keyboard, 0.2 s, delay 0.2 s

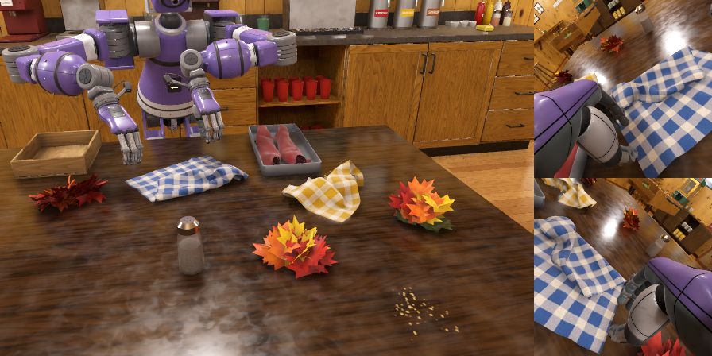R -356 428 1004, 4 100 -4, 67 -6 -74, 32, tips 15 23 124, 21 70 126, 4 70 126, -12 71 121. L -180 428 1155, 3 100 -6, -51 6 86, 31, tips 15 -24 125, 21 -70 125, 4 -70 125, -13 -70 121. Base. Camera 1258, 0 44 90, 100 0 0

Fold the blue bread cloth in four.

R> a1 f17 w3 L> a3 f18 w3
